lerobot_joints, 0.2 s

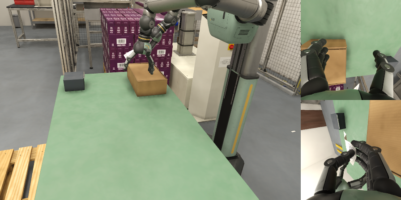R joints 111 17 -114 123 -74 -39 14, 573 -51 241, 74 4 -67, -67 -2 -74, 0, tips 0 1 140, 23 10 147, 0 13 148, -23 10 147. L joints 105 22 -112 87 -71 5 -24, 619 123 180, 17 1 -99, 99 2 17, 120, tips 0 69 145, 23 -68 146, 0 -68 147, -23 -67 146. Torso joints 813. Base. Camera 838 1181 587, -23 -85 -48, -97 24 4
{"right_j1.pos": 111.4, "right_j2.pos": 16.7, "right_j3.pos": -114.0, "right_j4.pos": 122.6, "right_j5.pos": -74.2, "right_j6.pos": -39.5, "right_j7.pos": 14.2, "right_grip.pos": 0, "right_thumb_x.pos": 0.0, "right_thumb_y.pos": 1.1, "right_thumb_z.pos": 140.0, "right_index_x.pos": 23.0, "right_index_y.pos": 9.6, "right_index_z.pos": 147.0, "right_middle_x.pos": 0.0, "right_middle_y.pos": 12.8, "right_middle_z.pos": 148.0, "right_ring_x.pos": -23.0, "right_ring_y.pos": 10.2, "right_ring_z.pos": 147.0, "left_j1.pos": 104.7, "left_j2.pos": 22.2, "left_j3.pos": -111.5, "left_j4.pos": 87.2, "left_j5.pos": -71.1, "left_j6.pos": 5.2, "left_j7.pos": -23.7, "left_grip.pos": 95, "left_thumb_x.pos": 0.0, "left_thumb_y.pos": 69.4, "left_thumb_z.pos": 145.2, "left_index_x.pos": 23.0, "left_index_y.pos": -67.8, "left_index_z.pos": 146.3, "left_middle_x.pos": 0.0, "left_middle_y.pos": -67.9, "left_middle_z.pos": 146.6, "left_ring_x.pos": -23.0, "left_ring_y.pos": -67.5, "left_ring_z.pos": 146.3, "t1.pos": 812.7, "forward.pos": 0.0, "left.pos": 0.0, "turn_left.pos": 0.0}

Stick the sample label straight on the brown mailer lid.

{"right_j1.pos": 111.5, "right_j2.pos": 16.2, "right_j3.pos": -114.8, "right_j4.pos": 122.7, "right_j5.pos": -73.8, "right_j6.pos": -39.7, "right_j7.pos": 14.8, "right_grip.pos": 0, "right_thumb_x.pos": 0.0, "right_thumb_y.pos": 5.7, "right_thumb_z.pos": 137.4, "right_index_x.pos": 23.0, "right_index_y.pos": 9.4, "right_index_z.pos": 147.0, "right_middle_x.pos": 0.0, "right_middle_y.pos": 5.4, "right_middle_z.pos": 145.4, "right_ring_x.pos": -23.0, "right_ring_y.pos": 10.1, "right_ring_z.pos": 147.1, "left_j1.pos": 104.5, "left_j2.pos": 21.8, "left_j3.pos": -111.6, "left_j4.pos": 86.8, "left_j5.pos": -71.0, "left_j6.pos": 5.2, "left_j7.pos": -23.7, "left_grip.pos": 95, "left_thumb_x.pos": 0.0, "left_thumb_y.pos": 69.4, "left_thumb_z.pos": 145.3, "left_index_x.pos": 23.0, "left_index_y.pos": -68.2, "left_index_z.pos": 146.1, "left_middle_x.pos": 0.0, "left_middle_y.pos": -68.3, "left_middle_z.pos": 146.2, "left_ring_x.pos": -23.0, "left_ring_y.pos": -68.0, "left_ring_z.pos": 145.8, "t1.pos": 814.1, "forward.pos": -0.1, "left.pos": 0.0, "turn_left.pos": 0.0}
